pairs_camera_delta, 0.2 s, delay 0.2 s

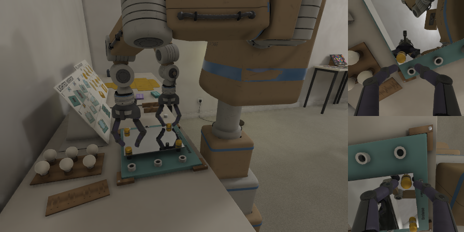R -24 35 835, -1 92 39, 100 -3 9, 30, tips 0 -24 146, 0 23 146. L -154 93 627, 0 92 39, 99 4 -10, 34, tips 0 26 146, 0 -25 147. Base. Camera 425, 1 -92 -39

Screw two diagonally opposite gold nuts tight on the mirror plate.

R: position x=+0 y=-1 z=+1 rotation rx=+0.6 ry=-47.7 rz=-20.5 grip=-1 thumb thumb_x=+0 thumb_y=+0 thumb_z=+0 index index_x=+0 index_y=+0 index_z=+0 | L: position x=-10 y=+12 z=+18 rotation rx=+0.1 ry=-6.8 rz=-2.2 grip=-1 thumb thumb_x=+0 thumb_y=+0 thumb_z=+0 index index_x=+0 index_y=+0 index_z=+0 | base forward=+0 left=+0 turn_left=+0.0
